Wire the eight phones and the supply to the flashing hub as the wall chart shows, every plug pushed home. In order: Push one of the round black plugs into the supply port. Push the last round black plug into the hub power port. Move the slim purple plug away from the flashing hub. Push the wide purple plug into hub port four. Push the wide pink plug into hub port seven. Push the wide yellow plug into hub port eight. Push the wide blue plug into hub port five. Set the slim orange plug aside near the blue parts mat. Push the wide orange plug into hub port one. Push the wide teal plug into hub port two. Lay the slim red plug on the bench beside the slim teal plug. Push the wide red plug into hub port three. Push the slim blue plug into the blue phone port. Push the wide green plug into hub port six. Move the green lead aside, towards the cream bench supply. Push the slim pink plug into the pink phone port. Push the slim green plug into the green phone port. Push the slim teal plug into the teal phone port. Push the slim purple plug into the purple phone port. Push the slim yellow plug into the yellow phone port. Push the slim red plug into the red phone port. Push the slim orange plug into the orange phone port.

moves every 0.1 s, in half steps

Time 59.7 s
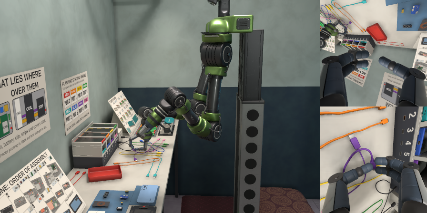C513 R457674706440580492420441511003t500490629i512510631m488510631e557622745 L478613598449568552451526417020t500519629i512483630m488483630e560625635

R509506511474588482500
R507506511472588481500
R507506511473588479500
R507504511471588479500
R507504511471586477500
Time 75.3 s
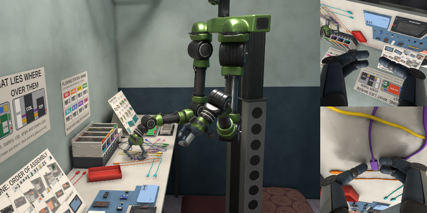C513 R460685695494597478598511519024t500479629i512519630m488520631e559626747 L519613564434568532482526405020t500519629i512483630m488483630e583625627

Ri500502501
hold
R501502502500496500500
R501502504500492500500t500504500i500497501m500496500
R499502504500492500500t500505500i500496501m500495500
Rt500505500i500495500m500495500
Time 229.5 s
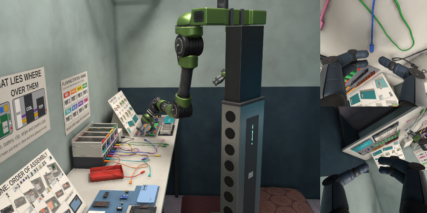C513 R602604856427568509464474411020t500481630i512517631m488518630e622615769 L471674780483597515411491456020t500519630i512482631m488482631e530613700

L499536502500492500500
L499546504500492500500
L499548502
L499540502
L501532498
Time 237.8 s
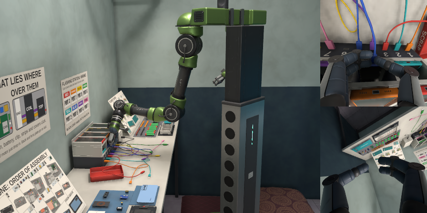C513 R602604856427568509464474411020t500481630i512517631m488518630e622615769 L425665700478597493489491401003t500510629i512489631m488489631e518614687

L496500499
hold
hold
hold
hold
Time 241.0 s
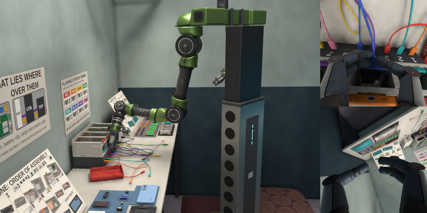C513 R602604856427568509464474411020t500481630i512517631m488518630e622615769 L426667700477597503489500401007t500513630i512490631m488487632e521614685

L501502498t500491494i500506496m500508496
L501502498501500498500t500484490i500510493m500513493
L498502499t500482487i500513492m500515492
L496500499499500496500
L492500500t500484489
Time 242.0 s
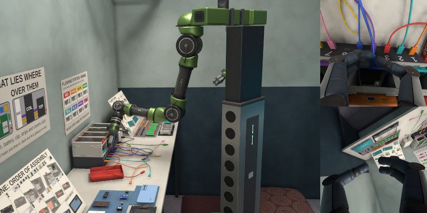C513 R603604856427568509464474411020t500481630i512517631m488518630e622615769 L425667699480598502488500401004t500510628i512491630m488488631e519614685

L484500504
L485504502
L487504500
L496504501
L500504500
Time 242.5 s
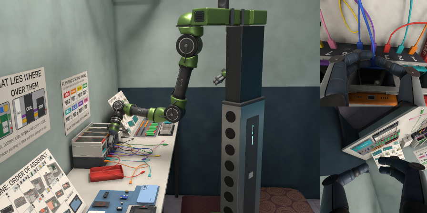C513 R603603856427568509464474411020t500481630i512517631m488518630e622615769 L425667699480598502488500401004t500511628i512491630m488488631e519614685

L500504500
hold
hold
L498500499
hold
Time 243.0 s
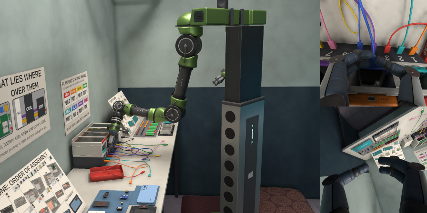C513 R602604856427568509464474411020t500481630i512517631m488518630e622615769 L425667700480598502488500401004t500511628i512491630m488488631e520614685

Lt500486490i500511493m500514492
Lt500493495i500505496m500508495
Lt500503499i500496499m500499498
Lt500508502i500492501m500495500
Lt500508502i500491501m500495500
Lt500507502i500494501m500495500
Lt500502500m500495500
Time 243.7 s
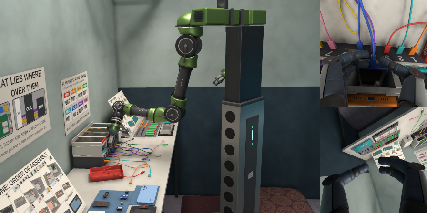C513 R602603856427568509464474411020t500481630i512517631m488518630e622615769 L425667699479598502488500401020t500520630i512482631m488484630e520614685

hold
L502496501t500499500m500496501
L506484500i500501500m500496502
L513468500
L517456499m500499501
L524456503505490504500t500502500i500498500m500499500
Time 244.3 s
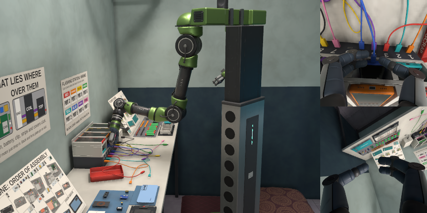C513 R602604856427568509464474411020t500481630i512517631m488518630e622615769 L427662700479598502488500401021t500519630i512483631m488480631e521614685

L540470518519472512500i500497500m500500499
L557486532534452520500
L570498544541438523500
L574504547544432521500
L575508550543432517500
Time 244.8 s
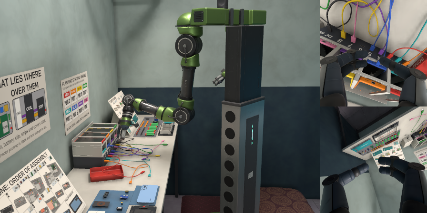C513 R602603856427568509464474411020t500481630i512517631m488518630e622615769 L439658707463592514522524405024t500521630i512480631m488480630e533616681

L574512547542434513500
L572514547539434508500
L570518546539434503500
L567518547538434499500
L567520547537434494500
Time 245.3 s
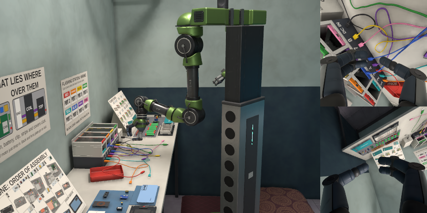C513 R602604856427568509464474411020t500481630i512517631m488518630e622615769 L454660718448584517562551440024t500521630i512480631m488480630e545616674

L565520547536434492500
L565520547534432489500
L563520546534430485500
L563518548532428483500
L563518548532426478500
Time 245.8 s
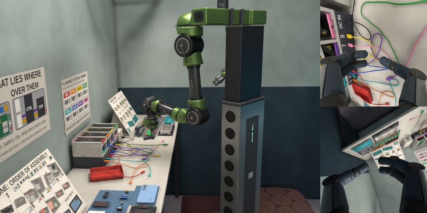C513 R602604856427568509464474411020t500481630i512517631m488518630e622615769 L469664729447584509584553494024t500521630i512480631m488480630e549615669

L561518547528424475500
L559520547528422471500
L557518546526422468500
L555516546527422466500
L554516543523422465500
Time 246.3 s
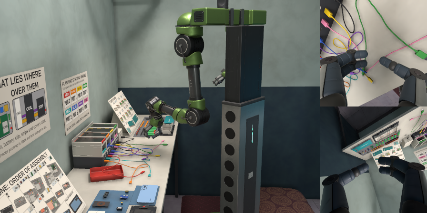C513 R602604856427568509464474411020t500481630i512517631m488518630e622615769 L483668739464593499578530554024t500521630i512480631m488480630e549615668

L550516542522422463500
L549516540520422460500
L547516539519422458500
L547516537518424455500
L546518535516426455500
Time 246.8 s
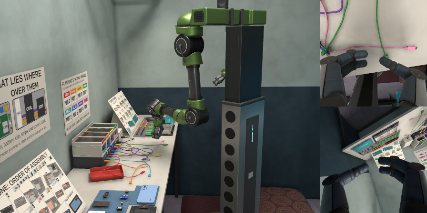C513 R602604856427568509464474411020t500481630i512517631m488518630e622615769 L495671749496600500536501593024t500521630i512480631m488480630e548615668

L541516531513432456500
L530514524511448464500
L520510516507464475500
L512506508505478485500
L508504502502488492500
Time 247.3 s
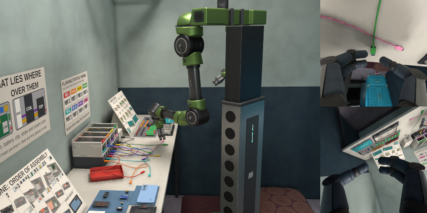C513 R602604856427568509464474411020t500481630i512517631m488518630e622615769 L502674755519598510497490599024t500521630i512480631m488480630e549615667

hold
hold
hold
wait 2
L506518502500498500500
L510536503
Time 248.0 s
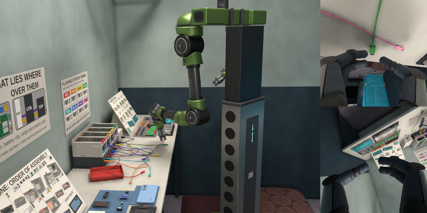C513 R602604856427568509464474411020t500481630i512517631m488518630e622615769 L503675755520597511494490599024t500521630i512480631m488480630e549615667

L510548503502498501500
L506548502502498501500
L504540499
L502532499
L501522498
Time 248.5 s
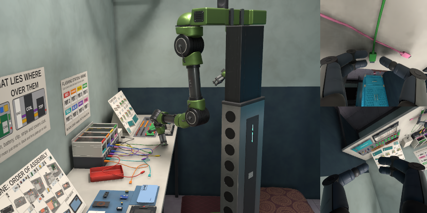C513 R602604856427568509464474411020t500481630i512517631m488518630e622615769 L504684756520597512493489599024t500521630i512480631m488480630e548615667

L501516498
hold
hold
hold
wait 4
L501502502461500497500
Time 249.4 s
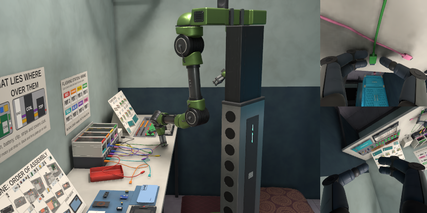C513 R602604856427568509464474411020t500481630i512517631m488518630e622615769 L504685756520597512493489599024t500521630i512480630m488480630e548615667

L501500504430500496500t500496500i500504501m500504500
L498496506436498498500t500495500i500504501m500505500
L497498503465496500500t500495500i500505500
Lt500495500i500505500m500505500
Lt500495500i500505500m500505500
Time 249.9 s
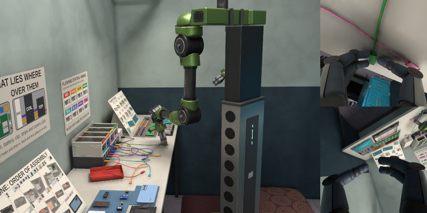C513 R602604857427568509464474411020t500481630i512517631m488518630e622615769 L504685756522595478492524597013t500515629i512485631m488485630e539616678

Lt500495500i500505500m500505500
Lt500499500i500501500m500505500
Lt500501500m500505500
Lm500505500
Lm500505500
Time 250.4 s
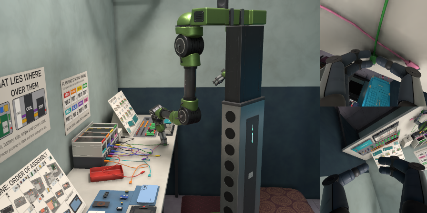C513 R602604856427568509464474411020t500481630i512517631m488518630e622615769 L504685756522595478492524597007t500514630i512486632m488492630e539616678

Lt500496498i500503498m500501499
Lt500491494i500507496m500503497
Lt500487491i500511494m500506495
Lt500488492i500512493m500507496
Lt500490494i500514492
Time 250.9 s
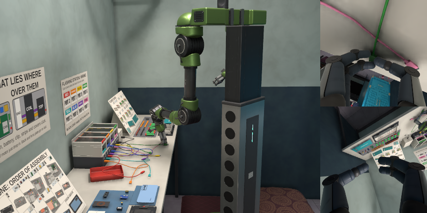C513 R602604856427568509464474411020t500481630i512517631m488518630e622615769 L504685756522595478492524597000t500508626i512485633m488498627e539616678

Lt500492497i500516491
Lt500494498i500513493
Lt500498499i500504498m500500499
Lt500501499i500499500m500499500
Lt500502499i500497500m500497500
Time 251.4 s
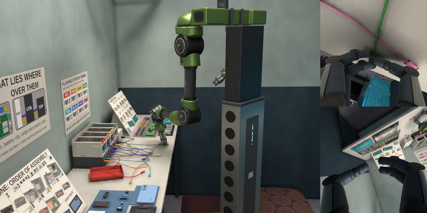C513 R602604856427568509464474411020t500481630i512517631m488518630e622615769 L504685756522595478492524597000t500508627i512485633m488499627e539616678

Lt500504500i500496500m500496500
Lt500505500i500495500m500495500
Lt500509502i500495499m500486503
Lt500508502i500498498m500486503
Lt500506502m500489503
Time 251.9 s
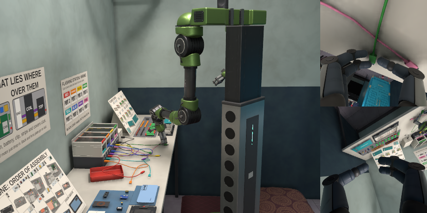C513 R602604856427568509464474411020t500481630i512517631m488518630e622615769 L504685756522595478492524597018t500517628i512479632m488487629e539616678

Lt500503502m500494502
L501502498504500501500t500502501m500497501
L501502496518502501500
L502500494537502501500
L502502494549504502500
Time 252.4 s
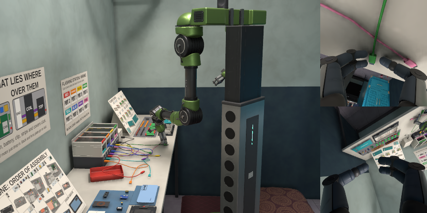C513 R602604856427568509464474411020t500481630i512517631m488518630e622615769 L504685756521597488493514599024t500521629i512480631m488481630e541616674

L502504494551502503500
L501506496537502503500
hold
L500504500506500500500
hold
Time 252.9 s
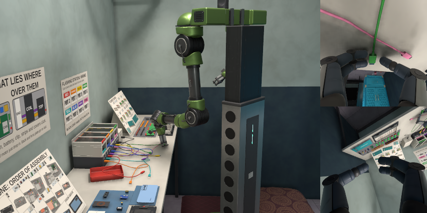C513 R602603856427568509464474411020t500481630i512517631m488518630e622615769 L504685756520597511495490599024t500521629i512480631m488481630e548615667

hold
hold
L501502496
hold
hold
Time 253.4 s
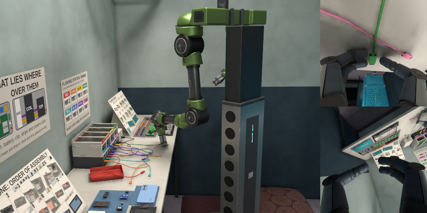C513 R602604856427568509464474411020t500481630i512517631m488518630e622615769 L504685756520597511494489599024t500521629i512480631m488481630e548615667

L501502496500504500500
L502502494500508500500t500496500i500504500m500504500
Lt500495500i500505500m500505500
Li500505500
Lt500495500i500505500m500505500
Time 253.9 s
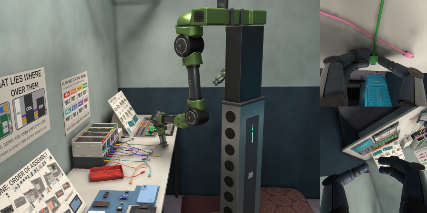C513 R602604856427568509464474411020t500481630i512517631m488518630e622615769 L504685755521597511498490599015t500516629i512485631m488485630e548615667

Lt500495500i500505500m500505500
Li500505500m500505500
Lt500499500i500501500m500501500
Lt500498498i500502498m500502498
Lt500497498
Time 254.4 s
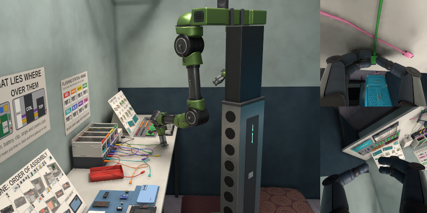C513 R602604856427568509464474411020t500481630i512517631m488518630e622615769 L504685755521597511498490599008t500513628i512488631m488489630e548615667

Lt500495498i500504498m500504499
Lt500495498i500505498m500504499
hold
Lt500495497m500505497
L501498498t500494497i500506497
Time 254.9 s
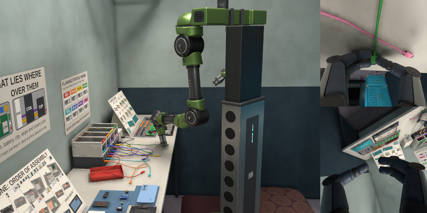C513 R602604856427568509464474411020t500481630i512517631m488518630e622615769 L504685755521597511498490599007t500512628i512488631m488488631e548615667

L499490498m500506497
L494476498t500493496
L489466497501504504500t500492496i500506497m500507497
L480458490499524516500t500492495m500507496
L474456482497548532500
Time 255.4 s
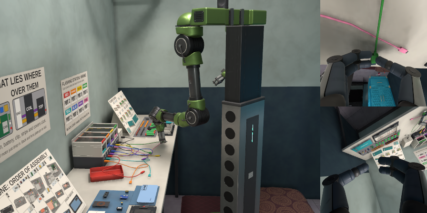C513 R602604856427568509464474411020t500481630i512517631m488518630e622615769 L502678754516598509507490599007t500512629i512488630m488489630e548615667

L467454478493566544500t500490494i500507496m500508496
L466456475491574550500
L462460474489576549500
L463464470488578547500t500489493i500508496m500509495
L461468470484580545500
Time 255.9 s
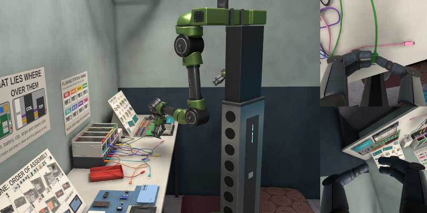C513 R602604856427568509464474411020t500481630i512517631m488518630e622615769 L493669748481598503561509579007t500512629i512488630m488489630e548615667

L462472468482580545500t500488492i500509495m500510494
L457476468479580542500
L456480466478580539500t500487491i500510495m500511494
L454482465474580538500
L452484465471580535500
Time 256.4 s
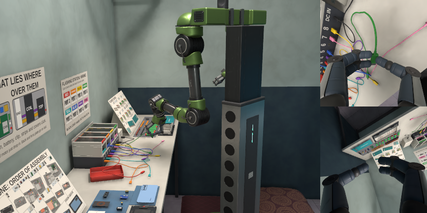C513 R602604856427568509464474411020t500481630i512517631m488518630e622615769 L482663741454588509587543525007t500512629i512489631m488489630e549615666

L450488464467580532500t500485490i500511494m500512493
L446492463464580529500
L442496464461580526500
L436498462458580521500t500484488i500512493m500513492
L432504463454576515500
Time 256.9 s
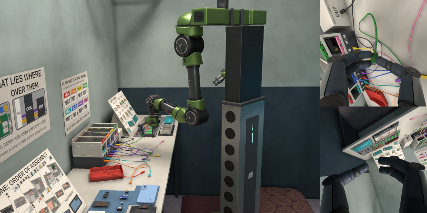C513 R602604856427568509464474411020t500481630i512517631m488518630e622615769 L469661733445581518571557458007t500512629i512489631m488489630e548615669

L428508462451574510500
L424518462447572503500
L419524463445570496500
L415536464443570489500
L411544463443568481500
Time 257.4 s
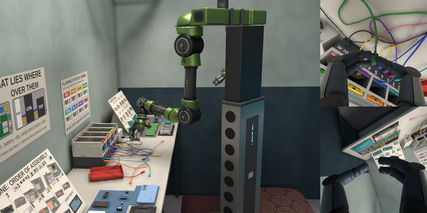C513 R602604856427568509464474411020t500481630i512517631m488518630e622615769 L451666725455589512532528410007t500512629i512489631m488489630e539616678

L408552464443568473500
L412554465447564469500
L429546472456554472500
L450534479469538478500
L470522487481524486500
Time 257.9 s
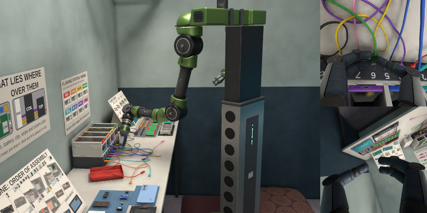C513 R602604856427568509464474411020t500481630i512517631m488518630e622615769 L436676719477597494493492401007t500512629i512489631m488489630e521614690

L485512493490514493500
L493506496
hold
hold
hold
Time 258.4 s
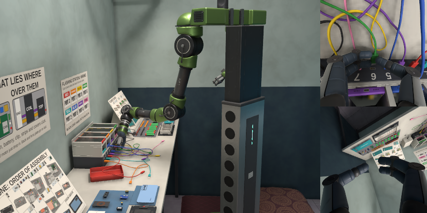C513 R602604856427568509464474411020t500481630i512517631m488518630e622615769 L434677718479597492489490401007t500512629i512489631m488489630e519613692

hold
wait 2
L494502500
L487502500
L483502501
L483500501
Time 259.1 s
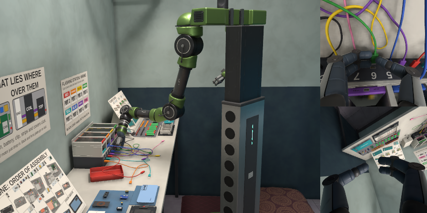C513 R602604856427568509464474411020t500481630i512517631m488518630e622615769 L433677718479597492489490401007t500512629i512489631m488489630e517613692

L485500502
L487500500
L490500499
L489500501
L489500501
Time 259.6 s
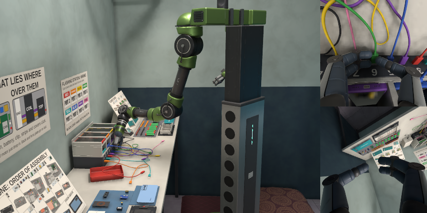C513 R602604856427568509464474411020t500481630i512517631m488518630e622615769 L430677719479597492489490401006t500512629i512489630m488489630e515612694

L487500500
L485500502
L483500501
L483500501
L480502502501500502500
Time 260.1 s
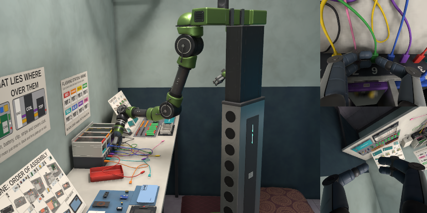C513 R603604856427568509464474411020t500481630i512517631m488518630e622615769 L428677719479597492489490401007t500512629i512489630m488489630e513611695

hold
hold
hold
hold
L494502500
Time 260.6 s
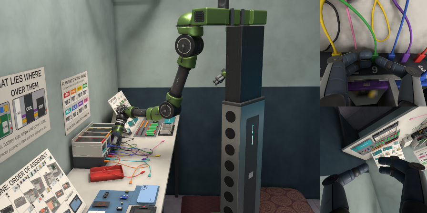C513 R603603856427568509464474411020t500481630i512517631m488518630e622615769 L428677719479597492489490401007t500512629i512489630m488489630e513611695

L498504499
L500504500
hold
hold
hold
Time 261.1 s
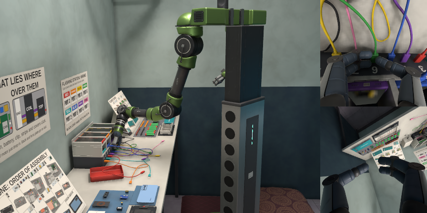C513 R602604856427568509464474411020t500481630i512517631m488518630e622615769 L428677719478597492489490401007t500512629i512489630m488489630e513611694

Lt500487492i500510495m500510495
Lt500496497i500504498m500504498
Lt500501500i500499500m500499500
Lt500502500i500498500m500498500
Lt500504500i500496500m500496500
Lt500505500i500494500m500494500
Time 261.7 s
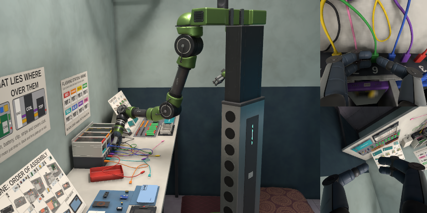C513 R602604856427568509464474411020t500481630i512517631m488518630e622615769 L428677719478597493489490401011t500515629i512487630m488488630e513611694

Lt500506501i500491501m500490501
Lt500505501i500491501m500490501
Li500492501m500491501
Li500493501
L501500498
